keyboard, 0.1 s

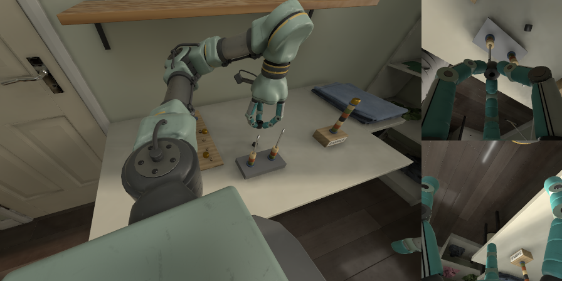R 407 324 49, 0 100 0, -38 0 92, 142, tips 0 -82 147, 71 41 147, -71 41 147. L 149 315 384, 0 100 1, 7 -1 100, 17, tips 0 16 146, 14 -8 146, -15 -9 146. Base. Head 67 46. Camera 551, 0 72 70, 100 0 0

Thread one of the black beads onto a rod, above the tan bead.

L> x15
